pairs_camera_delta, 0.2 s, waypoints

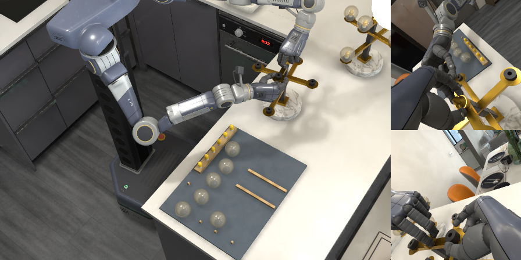R 308 -193 1807, 55 -53 65, 83 41 -38, 17, tips 15 24 124, 15 69 125, 6 44 75, -10 41 66, -22 40 59. L 340 -252 1838, 8 59 80, 63 -65 42, 16, tips 16 -30 124, 25 -63 125, 6 -58 124, -10 -43 56, -22 -42 51. Base. Camera 1614, -8 -59 -80

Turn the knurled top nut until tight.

R: position x=+1 y=+1 z=-1 rotation rx=-0.1 ry=+0.2 rz=+0.1 grip=-16 thumb thumb_x=+1 thumb_y=+8 thumb_z=-2 index index_x=+0 index_y=+0 index_z=+0 middle middle_x=+0 middle_y=+0 middle_z=+0 ring ring_x=+0 ring_y=+0 ring_z=+0 little little_x=+0 little_y=+0 little_z=+0 | L: position x=-4 y=-3 z=+0 rotation rx=-0.4 ry=-5.7 rz=-7.0 grip=-14 thumb thumb_x=-2 thumb_y=-8 thumb_z=-2 index index_x=-1 index_y=+5 index_z=-1 middle middle_x=+0 middle_y=+2 middle_z=-1 ring ring_x=+0 ring_y=+1 ring_z=+0 little little_x=+0 little_y=+0 little_z=+0 | base forward=+0 left=+0 turn_left=+0.0
